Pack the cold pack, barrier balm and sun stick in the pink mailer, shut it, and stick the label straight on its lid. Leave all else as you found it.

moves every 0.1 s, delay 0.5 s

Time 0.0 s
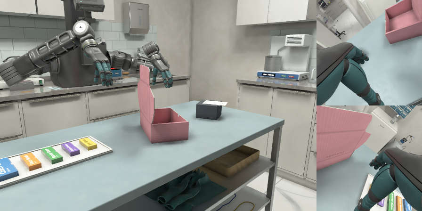C514 R444537487499600501565501424096t515488623i521606624m504606625r487607622e346528502 L503553579500600500435500576096t515512623i521394624m504394625r487393622e507543679

hold
R499496499
R497489497
R494477495
R490466492
R488456490
R487452489
R487452490
R488455490
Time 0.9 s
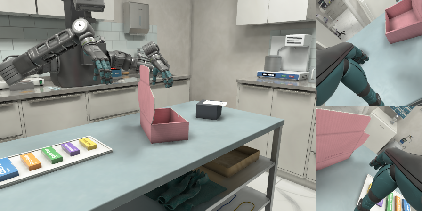C514 R443534486499600501565501424096t515488623i521606624m504606625r487607622e346527502 L503553579500600500435500576096t515512623i521394624m504394625r487393622e507543679

R490463492
R493473494
R496484496
hold
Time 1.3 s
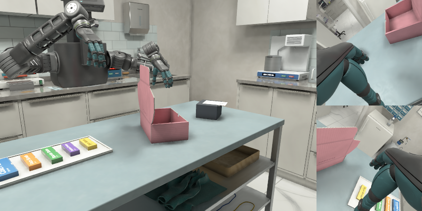C514 R438517482499600501565501424096t515488623i521606624m504606625r487607622e346519502 L503553579500600500435500576096t515512623i521394624m504394625r487393622e507543679

hold
hold
hold
hold
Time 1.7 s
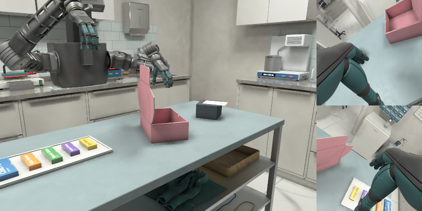C514 R435503479499600501565501424096t515488623i521606624m504606625r487607622e348511503 L503553579500600500435500576096t515512623i521394624m504394625r487393622e507543679

B500503505
B500512517
B500524535
B501536551
B502544563
B504549570
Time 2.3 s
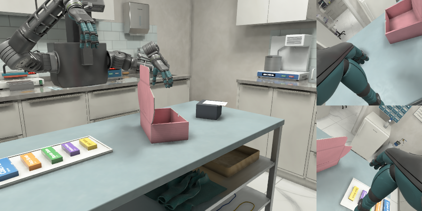C514 R435502479499600501565501424096t515488623i521606624m504606625r487607622e348510503 L503553579500600500435500576096t515512623i521394624m504394625r487393622e507543679

B507550572
R499500500 B509547568
B509540559
B509530546
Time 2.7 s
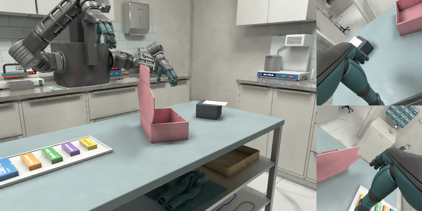C514 R458502493499600501573501432096t515488623i521606624m504606625r487607622e375510509 L516554599500600500427500568096t515512623i521394624m504394625r487393622e509543704

B507519530
hold
hold
hold
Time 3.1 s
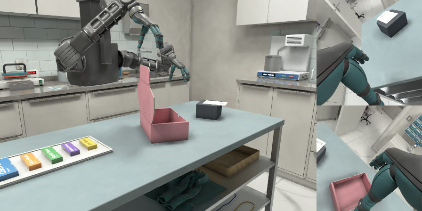C514 R501502524499600500585501447096t515488623i521606624m504606625r487607622e415510522 L536553640500600500415501552096t515512623i521394624m504394625r487393622e509543739

hold
hold
hold
hold
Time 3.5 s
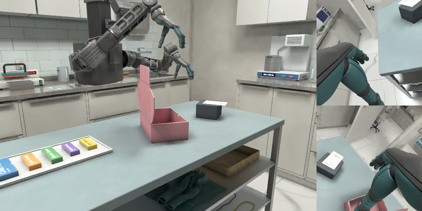C514 R516502537499600500589501454096t515488623i521606624m504606625r487607622e426510527 L542553655500600500411501546096t515512623i521394624m504394625r487393622e508543749

hold
hold
hold
hold
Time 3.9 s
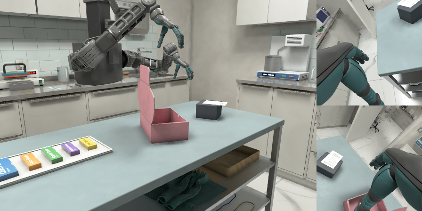C514 R515502536499600500589501454096t515488623i521606624m504606625r487607622e425510526 L541553653500600500411500546096t515512623i521394624m504394625r487393622e508543748

R501501501501500499500
R502502502503501499500
R504504504505502498500
R506506506507502497500e497503498
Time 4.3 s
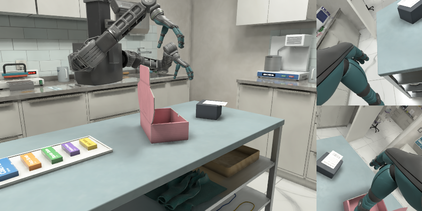C514 R515502536499600500589501454096t515488623i521606624m504606625r487607622e425510526 L541553653500600500411500546096t515512623i521394624m504394625r487393622e508543748

R508507508509502496500e498504498
R508508510512503496500e498505498
R510509512515505495500e496507497
R511510513517506495500e496508497
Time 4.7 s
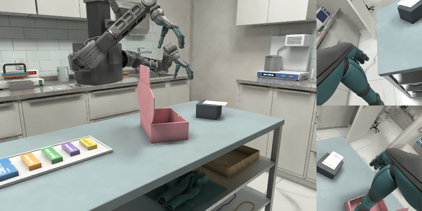C514 R515503536500600502588501453096t515488623i521606624m504606625r487607622e425510526 L541553654500600500411500546096t515512623i521394624m504394625r487393622e508543748

R511510515519506495500e497510497
R512510517522507495500e497511497
R512509518525508495500e495510496
R512509518528509496500e494513496
